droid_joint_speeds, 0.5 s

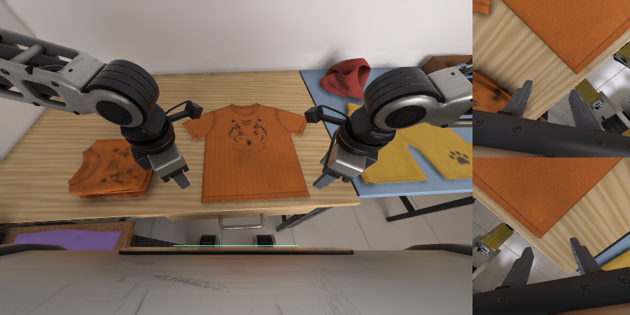R joints 109 62 -118 141 87 -76 16, 280 -210 888, 0 0 -100, 87 -49 0, 60. L joints 108 43 -113 139 91 -74 37, 276 137 899, 0 1 -100, -83 -55 0, 60. Torso joints 373. Base. Head 0 58. Camera 109 0 1232, 53 0 -85, 0 -100 0

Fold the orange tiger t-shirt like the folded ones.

[-0.18, -0.19, -0.14, -0.03, -0.28, 0.18, -0.47, 0.55, -0.26, -0.41, -0.08, -0.10, -0.31, 0.12, -0.24, 0.55, 0.000, 0.000, 0.000, 0.000, 0.00, 0.00]
